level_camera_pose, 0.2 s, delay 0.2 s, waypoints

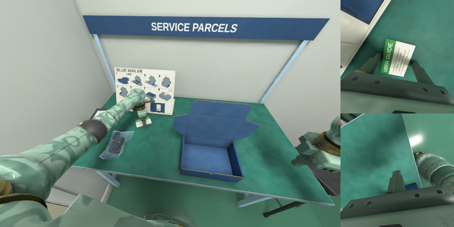R 477 432 173, 0 100 0, -28 0 -96, 0. L -182 575 510, -1 100 0, 38 0 -92, 86. Base. Head 16 45. Camera 589, 0 70 71, 100 0 0
R619608293500600500472500404000 L454644377499600500538500408086 B500500500 E500500

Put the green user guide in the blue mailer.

R619608293501600500472500404000 L455644378498600501537501407083 E495500
